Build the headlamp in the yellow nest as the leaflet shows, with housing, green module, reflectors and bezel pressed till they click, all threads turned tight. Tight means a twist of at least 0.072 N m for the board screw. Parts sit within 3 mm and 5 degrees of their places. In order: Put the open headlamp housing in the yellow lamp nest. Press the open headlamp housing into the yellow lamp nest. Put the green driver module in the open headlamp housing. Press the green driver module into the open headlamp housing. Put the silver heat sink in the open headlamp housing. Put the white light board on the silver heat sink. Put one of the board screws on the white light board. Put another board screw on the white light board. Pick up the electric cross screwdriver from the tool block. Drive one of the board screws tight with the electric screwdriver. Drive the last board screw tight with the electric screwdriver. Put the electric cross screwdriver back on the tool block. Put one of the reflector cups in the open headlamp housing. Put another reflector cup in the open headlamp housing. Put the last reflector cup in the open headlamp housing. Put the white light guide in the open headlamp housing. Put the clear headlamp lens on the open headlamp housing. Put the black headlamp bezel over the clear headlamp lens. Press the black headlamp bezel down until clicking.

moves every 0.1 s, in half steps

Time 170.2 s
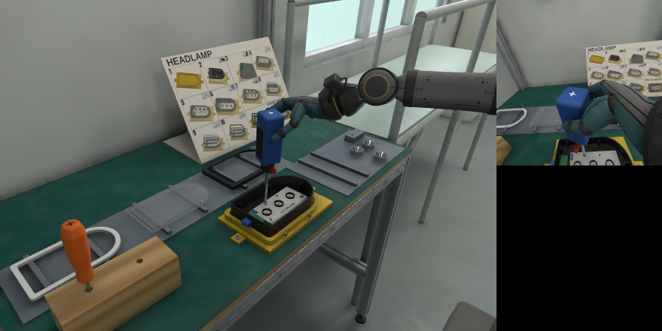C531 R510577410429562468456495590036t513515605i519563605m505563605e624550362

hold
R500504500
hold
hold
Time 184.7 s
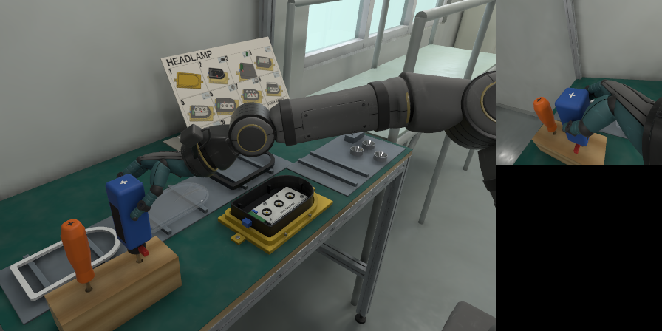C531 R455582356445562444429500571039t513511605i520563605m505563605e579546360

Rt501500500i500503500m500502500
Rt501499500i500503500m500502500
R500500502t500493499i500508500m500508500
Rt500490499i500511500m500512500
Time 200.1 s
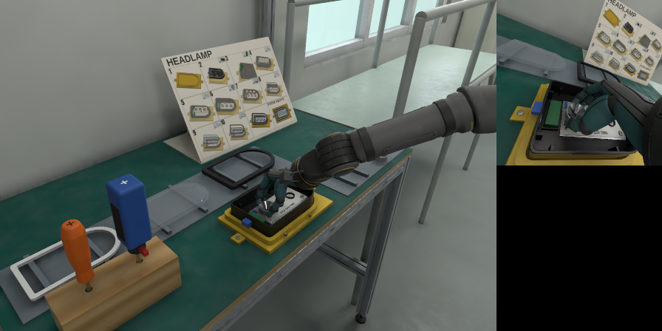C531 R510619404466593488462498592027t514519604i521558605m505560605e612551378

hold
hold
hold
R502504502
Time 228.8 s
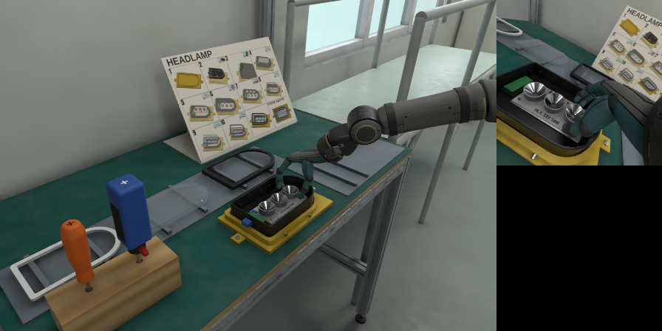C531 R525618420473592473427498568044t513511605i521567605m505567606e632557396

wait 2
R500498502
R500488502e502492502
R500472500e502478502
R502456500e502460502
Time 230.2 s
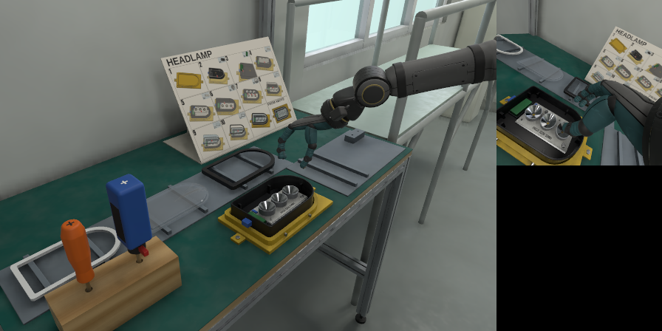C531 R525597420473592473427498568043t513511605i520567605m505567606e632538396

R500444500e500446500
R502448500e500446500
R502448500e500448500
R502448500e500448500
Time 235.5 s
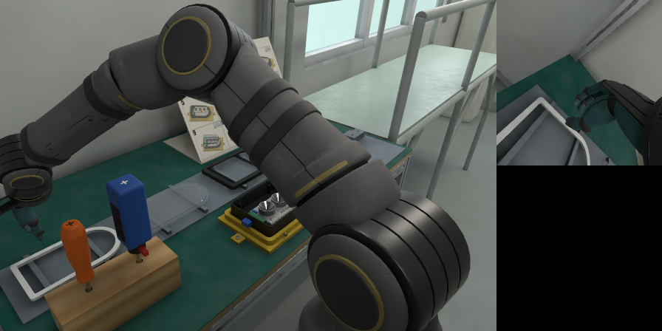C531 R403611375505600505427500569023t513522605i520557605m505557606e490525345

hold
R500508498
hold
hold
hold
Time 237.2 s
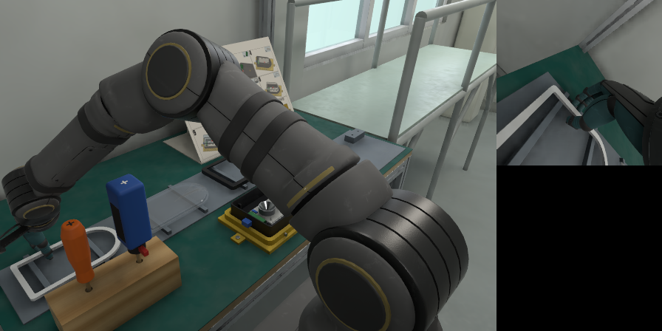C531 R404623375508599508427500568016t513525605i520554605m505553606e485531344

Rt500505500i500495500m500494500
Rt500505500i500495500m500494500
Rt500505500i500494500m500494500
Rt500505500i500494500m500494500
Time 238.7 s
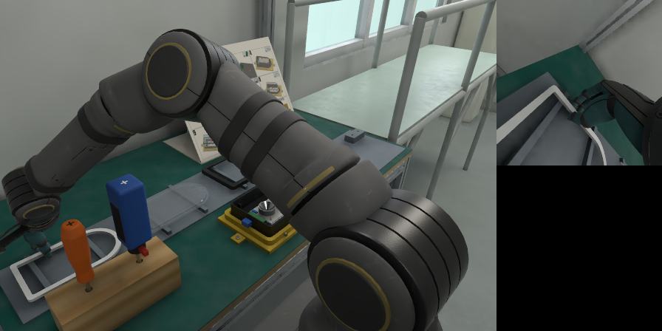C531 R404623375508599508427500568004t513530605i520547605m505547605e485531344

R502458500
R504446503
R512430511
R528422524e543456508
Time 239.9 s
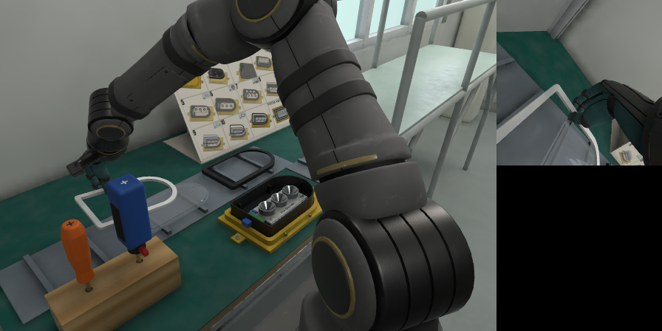C531 R433601396507599508427500568004t513530605i520547605m505547605e510512348

R631510540
R634514536
R634516534
R634518534498498498500
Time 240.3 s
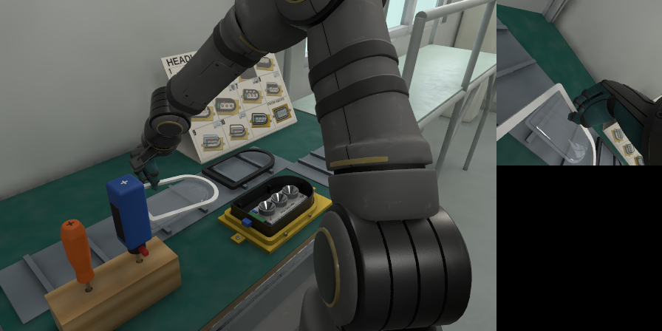C531 R451603402507599508427500568004t513531605i520547605m505547605e521508346

R634518532
R632518532
R636520532m500492496
R632520534
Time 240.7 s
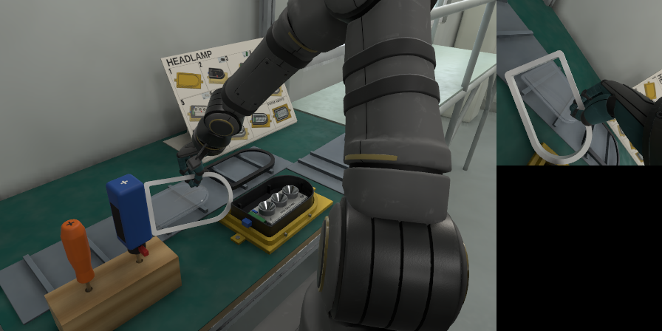C531 R475606408508599507426501567000t513538602i520544604m505542603e534507346

R626518533t501507497i499496499m500497499e613532506
R617516529e614538502
R597512525t500503499i499497499m500499500e598538497
R576508519t500501500i499498499e579534493
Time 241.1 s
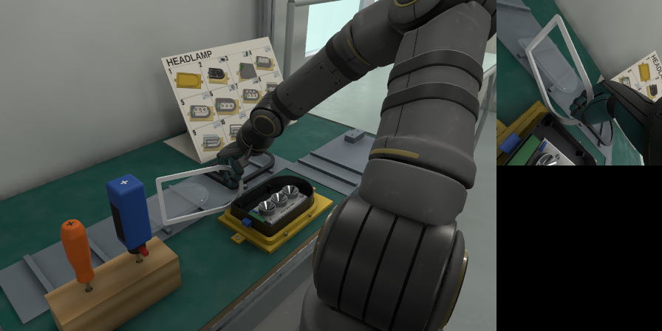C531 R495609412508599507426501567000t514538603i520544605m505542604e551512346

R554506515e556528493
R539504510e540520493
R523502507t500504498i500497499e523512496
Rt500503499i500498500e513506498
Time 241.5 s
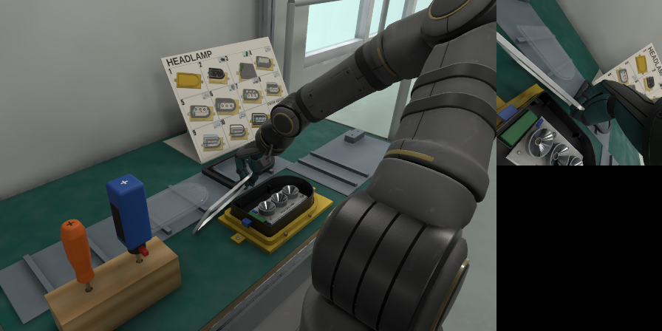C531 R502609414508599507426501567000t514537603i520544604m505542604e559516345

R504500503
Rt500503499i499497499
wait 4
R498502500
R496502499
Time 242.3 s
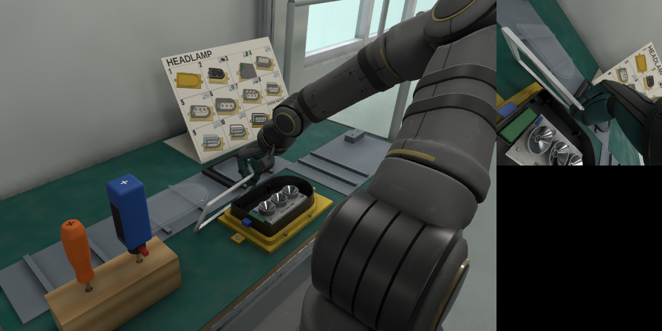C531 R503610414508599507426501568000t514537603i520544605m505542604e560517345

hold
Rt500505498i499497499m500498499
Rt500507498i499496499m500497499
Rt500509496i499495498m500496498
Rt501510496i499494498m499496498
Rt501512495i498493497m499495498
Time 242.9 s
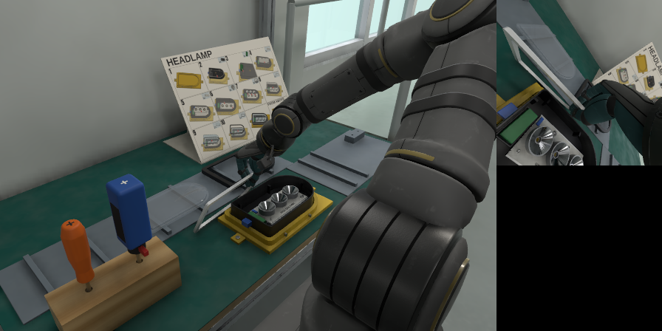C531 R502610414508599507426501567000t514538603i520544605m505541604e559516346

R496500497t501510496
R493500493t500502499i499497499m500499500
R491500492t499498500i500499500m500501501
hold
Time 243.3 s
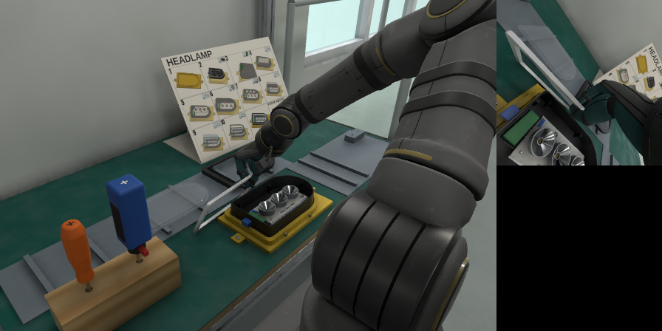C531 R502610414508599507426501568000t513537603i520544605m505541604e558516345

R496500497i500499500m500501500
hold
hold
R494500497i500499499
R492500490t499501500
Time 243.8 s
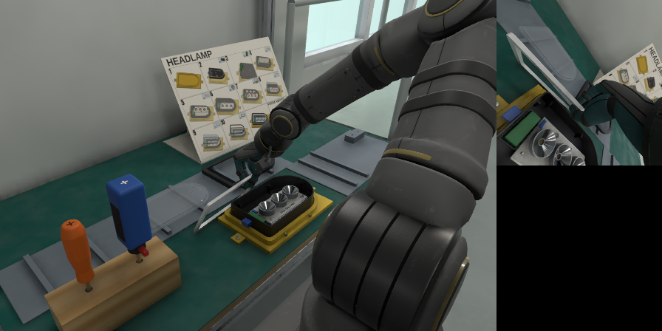C531 R501610413508599507426501567000t513536603i520544605m505542604e557515345

R483500480
R481498474
R475498469
R472500466t499501500
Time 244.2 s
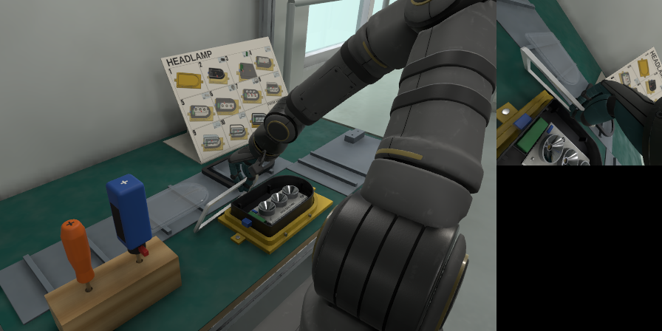C531 R499610409508599507426501568000t513536603i520544605m505542604e552511344

R470498468
R467496471500498502500
R465490483497498504500
R464486497497496504500i499498500
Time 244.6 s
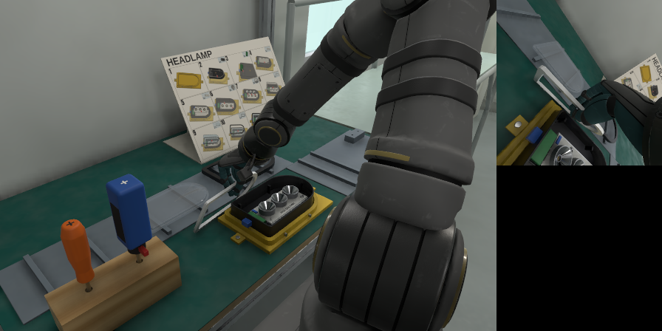C531 R493609404507600507426501567000t513536604i520544605m505542604e545506342

R463484511495496505500
R463484521497494504500
R467482524497496504500m500499500
R469480525
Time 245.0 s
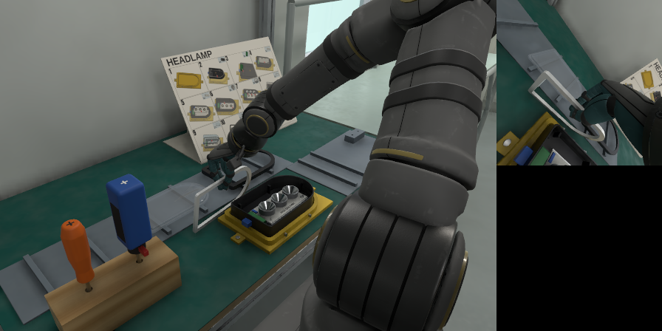C531 R488607407505600505424500565000t513536604i520544605m505542604e549511345

R476472520
R483464513
R492460509t500506498i499496499m500497499
R495462503t501512495i499493497m500495497
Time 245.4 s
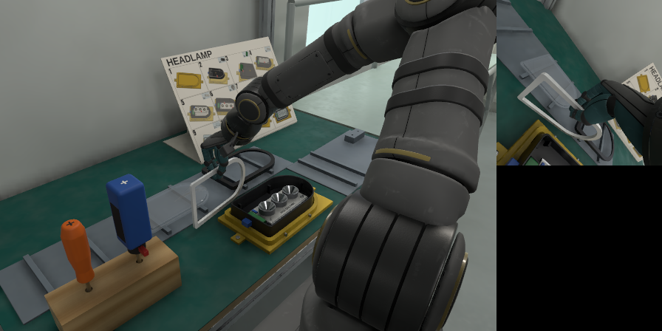C531 R485601409505600505424500565000t513536604i520543606m505541604e551512346

R498468502t501514494m500494496e516500491
R498476502i498493497
R500484502m499495498
hold
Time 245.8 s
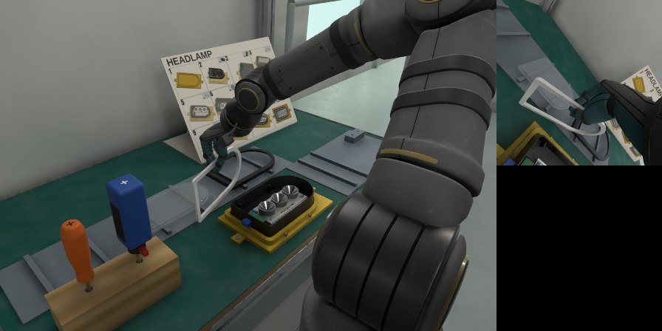C531 R484597410505600505424500565000t514538603i520543605m506540603e553512345

hold
hold
R500488500
R500476500
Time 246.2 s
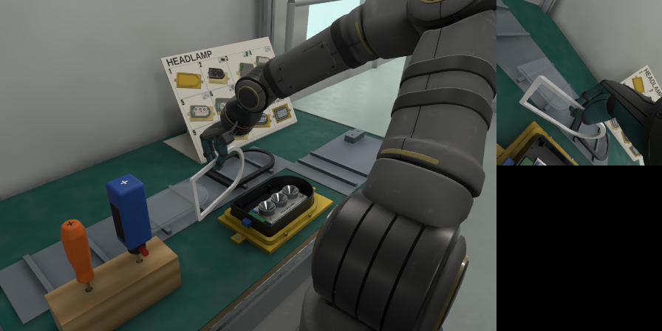C531 R484596410505600505424500565000t513538603i520543605m505539604e553512345

R500462500
R498452500
R498454500
R498462500
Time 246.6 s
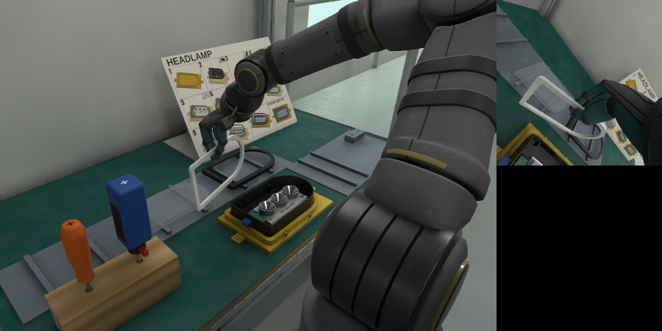C531 R484589410505600505424500565000t513538603i520543605m505539604e555511342

R500476500
hold
hold
hold
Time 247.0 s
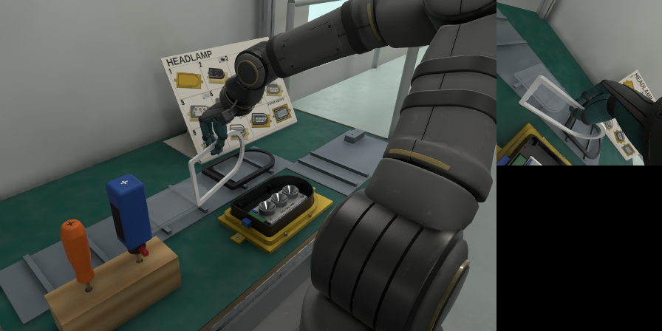C531 R484587410505600505424500565000t513538603i520543605m505539604e556511341

hold
Rm500496497 B498497500
B493489500
B485478501
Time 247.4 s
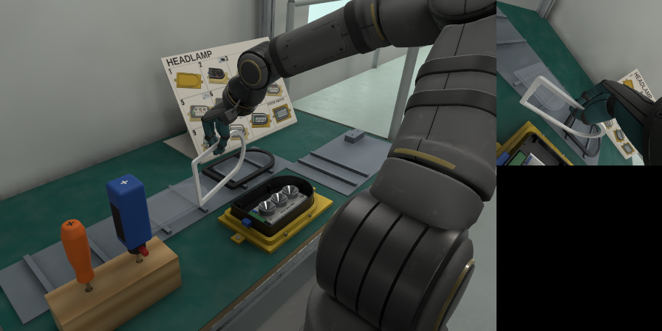C531 R487587410505600505424500565000t514538603i520543605m505539603e558511342

Rm499496498 B477467501
B470458501
B466451501
B464448501
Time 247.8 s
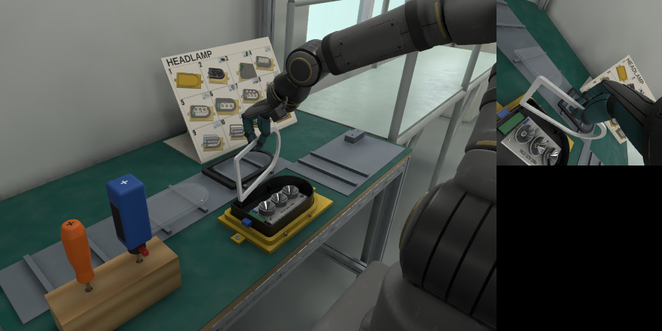C531 R509587414505600505424500564000t513539603i520543605m504539604e577511346

B464448501
B466451501
B471457501
B477466501
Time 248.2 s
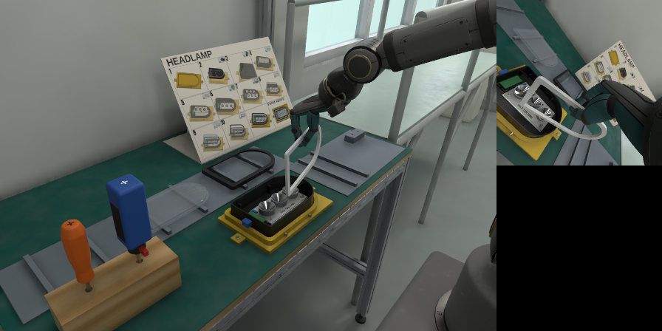C531 R532587419504600505423500564000t513539603i520543605m504539604e601511351

B484476501
B492488500
Ri498492496
hold
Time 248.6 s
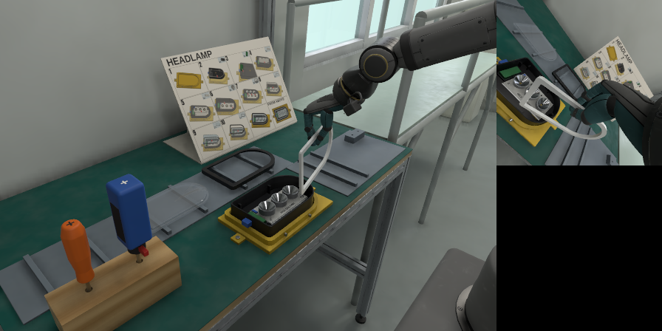C531 R536587420505600505423500564000t513539603i519543605m504539604e608511353

hold
hold
hold
hold
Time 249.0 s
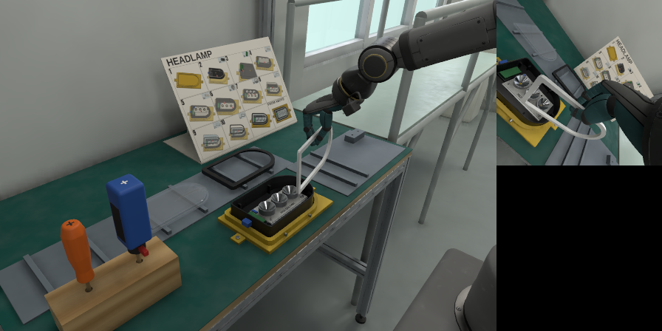C531 R536587420505600505423500564000t513539603i519543605m504539604e608511352

hold
hold
R500498500e503508496
Re503516494
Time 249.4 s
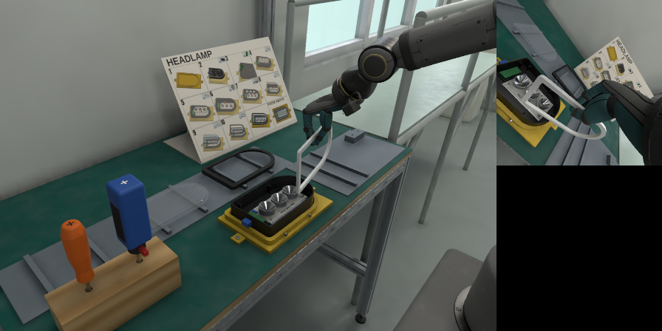C531 R537587420505600505423500564000t513539603i519543605m504539604e608511352

Re506524491
Re506530491
R500498502e506534489
Re506538489
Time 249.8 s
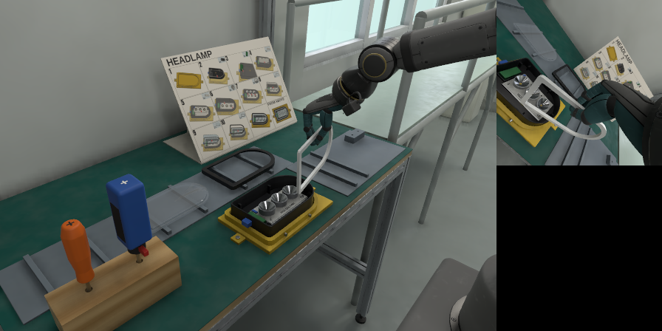C531 R537587420505600505423500564000t513539603i519543605m504539604e609515351

Re506544489
Re506548489
Re504550489
Re504550489
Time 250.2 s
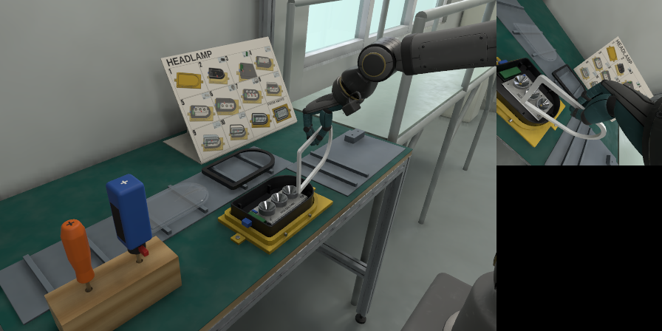C531 R537587420505600505423500564000t513539603i519543605m504539604e610522349

Re502550488
Re502552490
Re500552492
Re500552492
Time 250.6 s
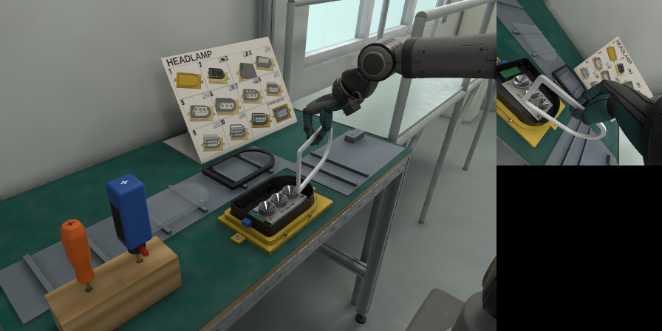C531 R537587420505600505423500564000t513539603i519543605m504539604e610530347

Rm500496497e499550494
Re499546496
Re499540496
Rm500496498e496534497
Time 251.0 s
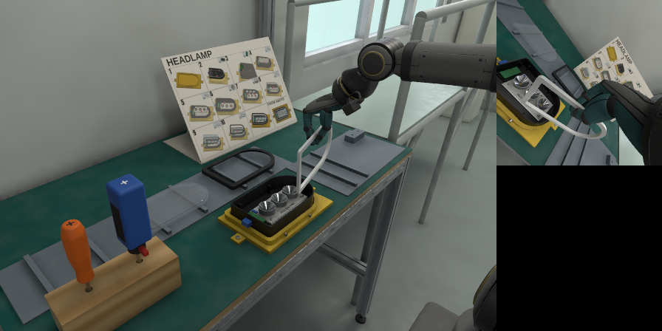C531 R537587420505600505423500564000t513539603i520543605m505539603e610538346

R500502500e496530497
Re498524498
Ri498492497
hold
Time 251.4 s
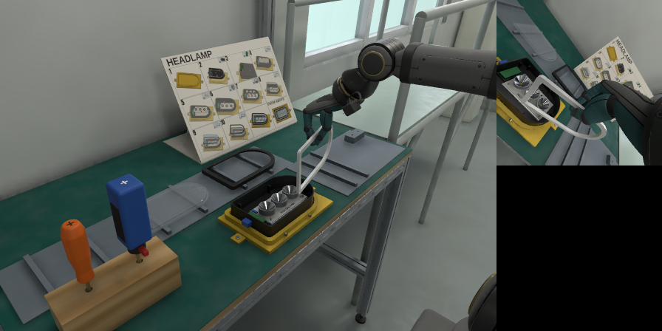C531 R537587420505600505423500564000t514539603i520544605m505539603e610542346

hold
hold
R507500507500502500500
R517500518500504500500
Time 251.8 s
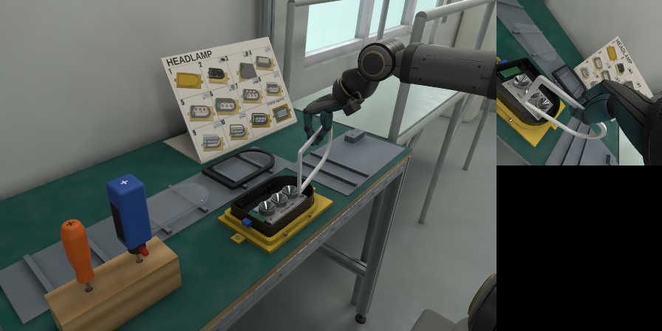C531 R537587421505600505424500565000t514539603i520544605m505539603e610542346

R531500528500506500500
R541500539500510500500
R557500552500512500500
R569500562500516500500
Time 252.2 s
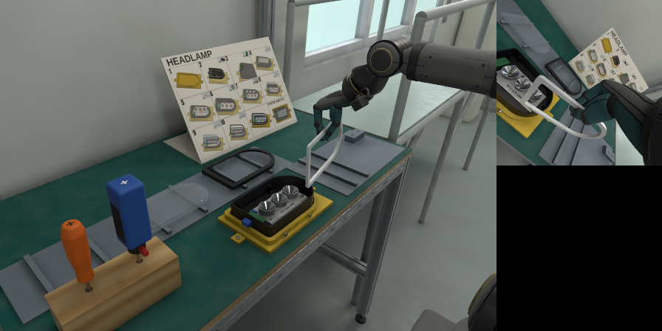C531 R544587427505600505427500568000t514539603i520544605m505539603e611544347

R578500570500516500500
R582502573500518500500e510526524
R581506575500518498500
R580514572500518498500
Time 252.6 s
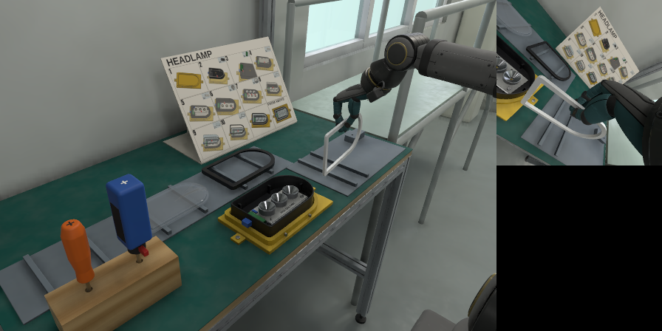C531 R557587439505600504434500575000t514539603i520544605m505539603e612547350

R564528557500516498500
R549542542500512500500
R530546526502508500500
R517542516502506500500
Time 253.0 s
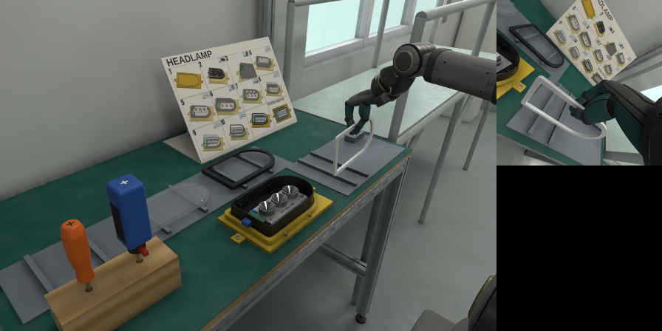C531 R565594445505600504439500579000t514539603i520544605m505539603e613551354

R509534508
R505524505
hold
hold
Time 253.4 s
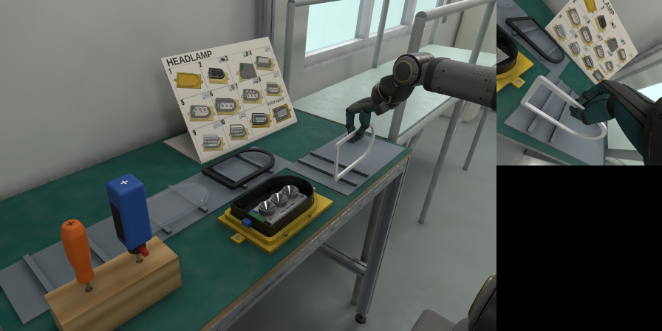C531 R566597446505600504440500580000t514539603i520544605m505539603e614552354

R500502500
hold
hold
hold
R501508504
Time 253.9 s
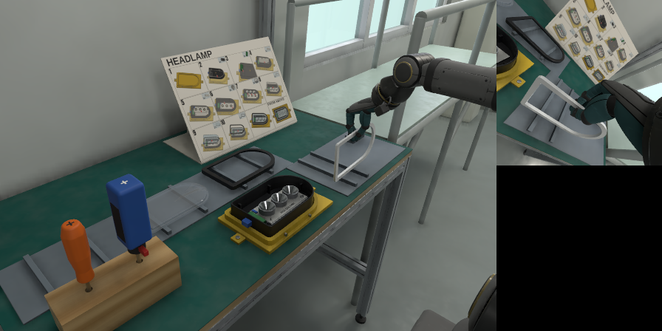C531 R566598446505600504440500580000t514539603i520544605m505539603e614552354

R501514506
R497522516498500500500
R490524522
R478522530498498502500
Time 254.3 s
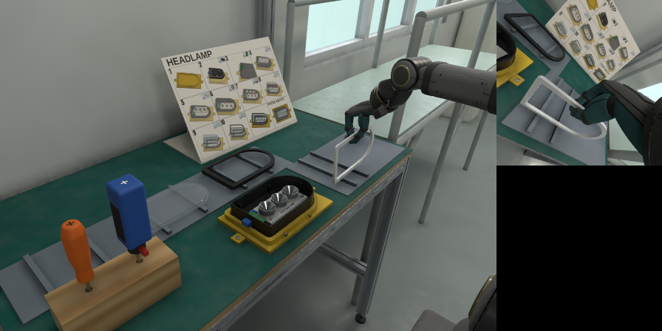C531 R566601448506600504440500580000t514539603i520544605m505539603e614553356

R469518533500496502500
R465516536500494502500m499497498
R463516536500494502500
R465520536498494502500m500496498
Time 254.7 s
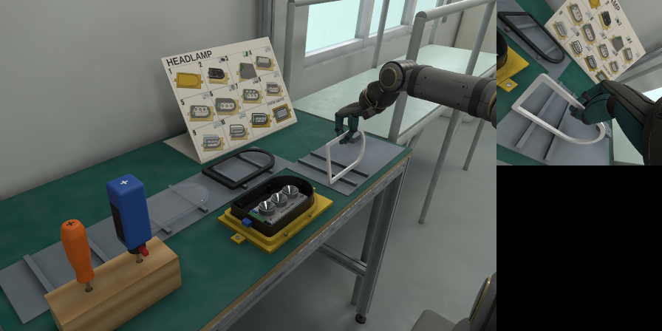C531 R561603454504600503438500579000t513539603i519544605m504539603e610557362

R465524534498494502500m500496498e472538539
R467530532498494502500
R468532528500494502500
R472536527500494502500
